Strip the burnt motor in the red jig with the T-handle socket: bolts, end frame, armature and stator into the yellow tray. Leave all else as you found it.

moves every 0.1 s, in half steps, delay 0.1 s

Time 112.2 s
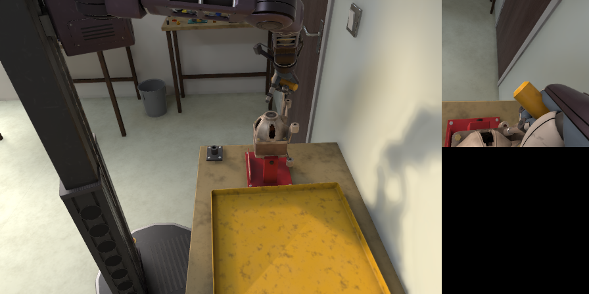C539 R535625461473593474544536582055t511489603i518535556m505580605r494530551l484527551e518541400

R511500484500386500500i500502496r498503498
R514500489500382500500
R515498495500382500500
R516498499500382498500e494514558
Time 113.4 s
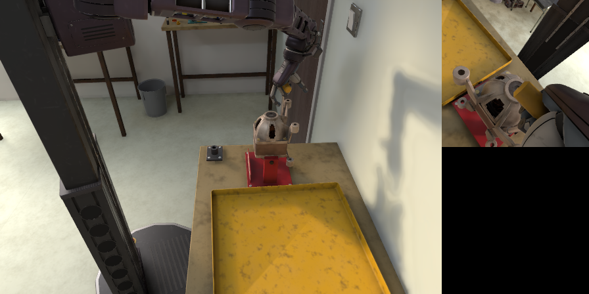C539 R547625463536593507418535455055t511489603i518534555m503580605r493529552l484527551e513546428

R497498517500410500500
R494498513500436500500
R495496507500462500500
R496492503500484500500
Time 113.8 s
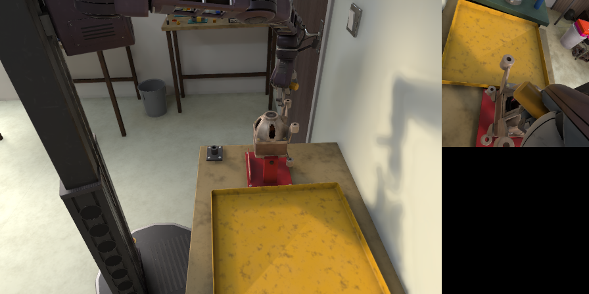C539 R547625467527593525457535417055t511489603i518534555m503580605r493530552l484527551e514544427

R496492503
R496490503
R496492501
hold
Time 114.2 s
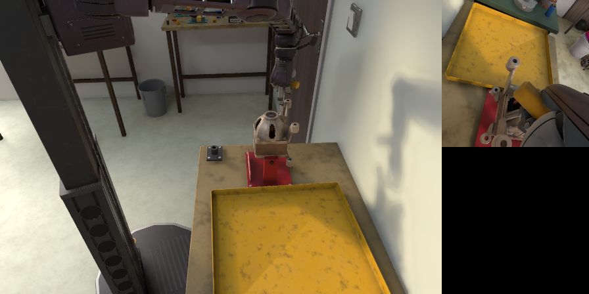C539 R546623467526593526460535415055t511489603i518535555m503580605r493530552l484527551e514542427

R498498500
hold
hold
R496498499500514500500
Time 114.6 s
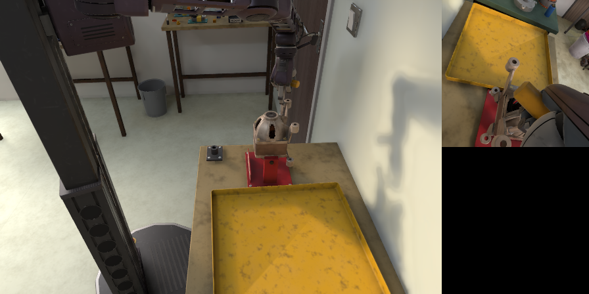C539 R547623467526593526460535415055t511489603i518535555m503580605r493530552l484527551e514542427

R497498494500532500500
R500498490500558500500
R502498486500582498500e497510505
R497498482500600498500e500508500
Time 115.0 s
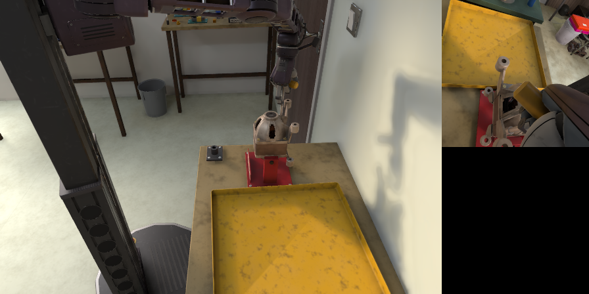C539 R547623465533593517435535432055t511489603i518535555m503580605r493530552l484527551e514544427

R493498481500610500500e504512487
R489498482500614500500e505508471
R485498482500616500500e512500461
R482498487500616500500e514494453
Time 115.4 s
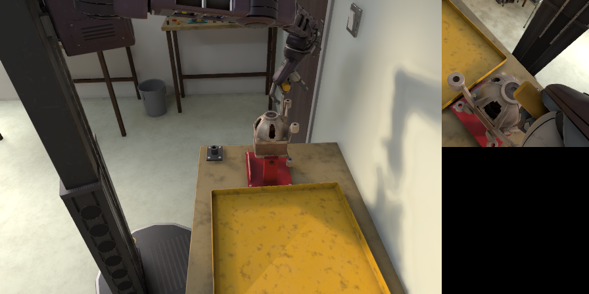C539 R546623460535593487407536501055t511489603i518535555m503580605r493530552l484527551e515546422

R480498491500614500500e513486443
R479496496500614500500e512482439
R475498498500616500500e512482439
R476498502502616500500e511474445
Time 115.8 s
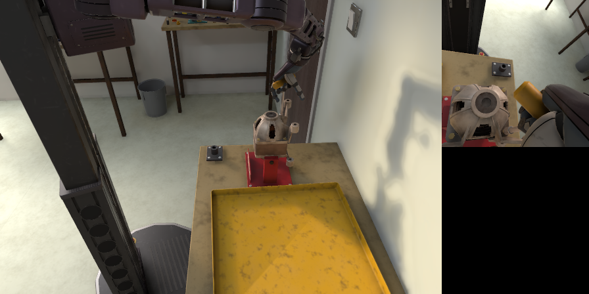C539 R542623457514593465440536571055t511489603i518535555m503580605r493530552l484527551e518542410

R477498508502616500500e507464456
R480498512502614500500e506460475
R482498515500608500500e504452499
R487498517502598502500e503446518
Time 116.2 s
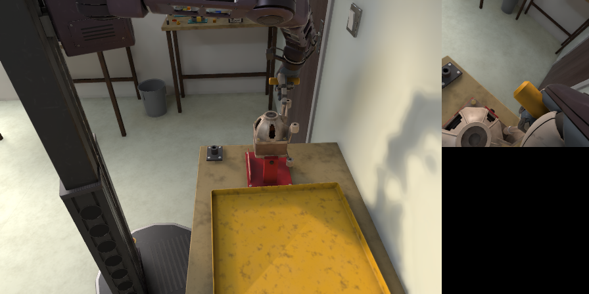C539 R537623459484593466512536593055t511489603i518535555m503580605r493530552l484527551e519533405

R491496516502584500500
R493496515500576500500e495452543
R494498515500576500500e495470529
R496500515500578500500e499500508
